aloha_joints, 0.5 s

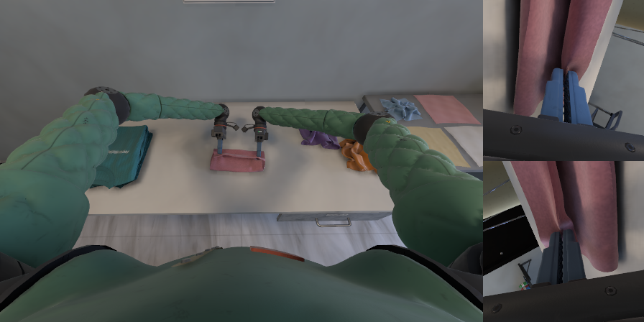R joints 65 25 -97 72 117 -104 -37, 667 -91 837, -85 4 -53, 53 -6 -85, 2. L joints 74 22 -113 69 125 -100 -51, 686 114 836, -84 3 -53, -53 6 84, 4. Torso joints 832. Base. Head 0 56. Camera 139 0 1578, 55 0 -84, 0 -100 0
[1.290, 0.386, -1.972, 1.207, 2.188, -1.746, -0.899, 0.03, 1.128, 0.436, -1.686, 1.259, 2.049, -1.807, -0.646, 0.02, 0.832, 0.000, 0.000, 0.000, -0.001, 0.979]

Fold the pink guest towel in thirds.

[1.311, 0.375, -1.959, 1.176, 2.148, -1.726, -0.913, 0.32, 1.153, 0.425, -1.675, 1.233, 1.997, -1.791, -0.672, 0.28, 0.832, 0.000, 0.000, 0.000, 0.000, 0.978]
